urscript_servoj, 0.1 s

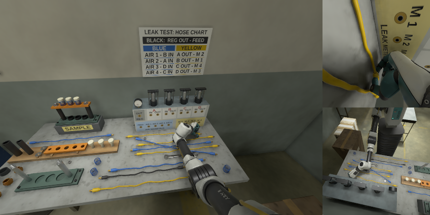R joints 35 14 43 -47 -57 22, 549 -525 844, -31 -68 -67, 91 -42 1, 4, tips 16 31 108, 19 56 110, 6 44 66, -10 40 59, -21 39 54. Torso joints 378. Base. Head -22 33. Camera 82 -35 1499, 77 -31 -56, -38 -93 1
servoj([0.6176, 0.2528, 0.7568, -0.8211, -1.0024, 0.3762])
rq_move(244)
set_thumb([0.016, 0.031, 0.108])
set_index([0.019, 0.056, 0.110])
set_middle([0.006, 0.044, 0.066])
set_ring([-0.010, 0.040, 0.059])
set_little([-0.021, 0.039, 0.054])
set_torso([0.378])
set_base([0.000, 0.000, 0.0000])
set_head([-0.3847, 0.5779])

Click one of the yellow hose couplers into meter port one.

servoj([0.6184, 0.2549, 0.7499, -0.8175, -1.0012, 0.3767])
rq_move(255)
set_thumb([0.020, 0.055, 0.091])
set_index([0.025, 0.029, 0.086])
set_middle([0.006, 0.044, 0.063])
set_ring([-0.010, 0.041, 0.057])
set_little([-0.021, 0.040, 0.052])
set_base([0.000, 0.000, 0.0002])
